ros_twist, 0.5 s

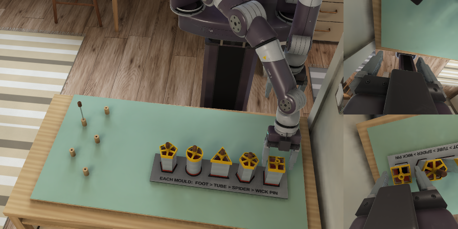R 555 164 976, 32 0 -95, 0 -100 0, 73. L 312 176 1039, 0 0 -100, 0 -100 0, 94. Base. Camera 1284 -67 2018, -64 -9 -76, -14 99 0

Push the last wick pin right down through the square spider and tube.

right_twist: {linear: {x: -0.001, y: -0.007, z: 0.073}, angular: {x: 0.00, y: 0.00, z: 0.00}}
right_gripper: {position: 0.073}
left_twist: {linear: {x: 0.000, y: 0.000, z: 0.000}, angular: {x: 0.00, y: 0.00, z: 0.00}}
left_gripper: {position: 0.094}
cmd_vel: {linear: {x: 0.000, y: 0.000}, angular: {z: 0.000}}
